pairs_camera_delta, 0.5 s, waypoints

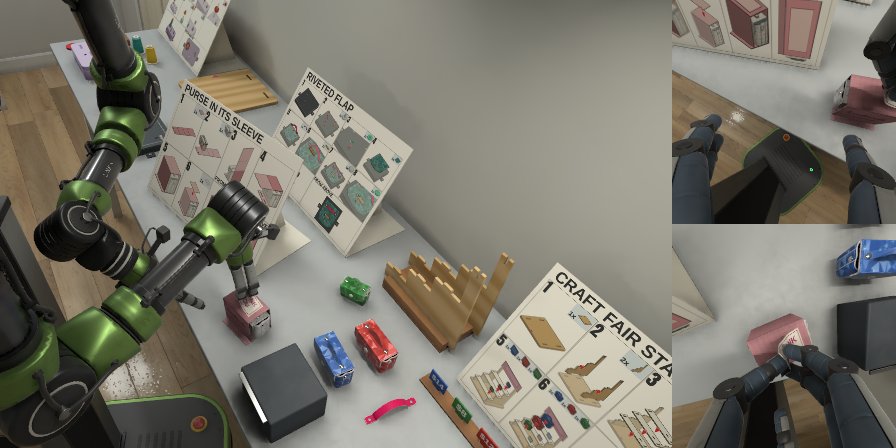R -178 124 947, 4 80 59, 48 51 -71, 0, tips 0 -3 145, 12 8 146, -12 6 146. L -318 110 943, 12 27 95, 81 53 -26, 126, tips 0 75 146, 12 -74 147, -12 -74 147. Base. Camera 1725, 9 -72 -69

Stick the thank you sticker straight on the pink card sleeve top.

R: position x=-3 y=+7 z=+10 rotation rx=+8.5 ry=-5.5 rz=+6.9 thumb thumb_x=+0 thumb_y=+4 thumb_z=-2 index index_x=+0 index_y=-3 index_z=-1 middle middle_x=+0 middle_y=-4 middle_z=-1 | L: position x=+0 y=+0 z=+0 thumb thumb_x=+0 thumb_y=+0 thumb_z=+0 index index_x=+0 index_y=+1 index_z=+0 middle middle_x=+0 middle_y=+0 middle_z=+0 | base forward=+0 left=+0 turn_left=+0.0
